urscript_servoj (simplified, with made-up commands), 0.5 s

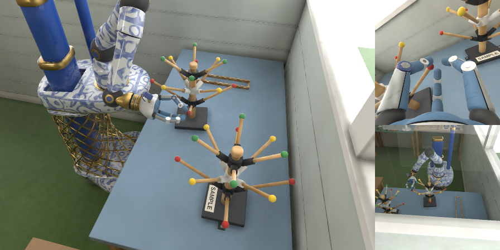R joints 26 38 -48 136 124 96 -7, 425 -323 204, 98 -12 -14, -19 -55 -82, 21, tips 0 -19 147, 16 9 146, -16 9 146. Torso joints 457. Base. Camera 487 -980 819, -5 70 -71, 100 8 1
servoj([0.4458, 0.6636, -0.8323, 2.3701, 2.1675, 1.6794, -0.1139])
rq_move(217)
set_thumb([0.000, -0.019, 0.147])
set_index([0.016, 0.009, 0.146])
set_middle([-0.016, 0.009, 0.146])
set_torso([0.457])
set_base([0.000, 0.000, 0.0000])

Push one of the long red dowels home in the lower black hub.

servoj([0.4428, 0.7278, -0.7676, 2.3283, 2.2440, 1.6739, -0.1371])
set_middle([-0.016, 0.010, 0.146])
set_base([0.000, 0.000, 0.0001])
